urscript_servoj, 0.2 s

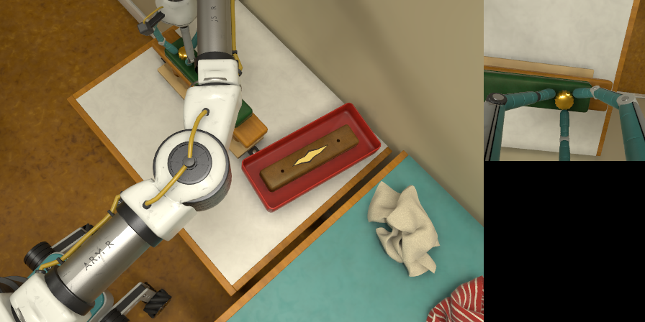R joints 101 12 -90 54 -87 94 164, 676 14 138, 1 0 -100, 53 85 0, 33, tips 0 -23 199, 20 11 199, -19 11 199. Torso joints 279. Camera 314 -411 1018, 27 18 -94, 64 -76 3
servoj([1.7626, 0.2026, -1.5632, 0.9379, -1.5190, 1.6410, 2.8623])
rq_move(208)
set_thumb([0.000, -0.023, 0.199])
set_index([0.020, 0.011, 0.199])
set_middle([-0.019, 0.011, 0.199])
set_torso([0.279])

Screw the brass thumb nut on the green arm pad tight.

servoj([1.7622, 0.2026, -1.5633, 0.9376, -1.5189, 1.6408, 2.8604])
rq_move(195)
set_thumb([0.000, -0.027, 0.200])
set_index([0.024, 0.014, 0.199])
set_middle([-0.023, 0.013, 0.200])
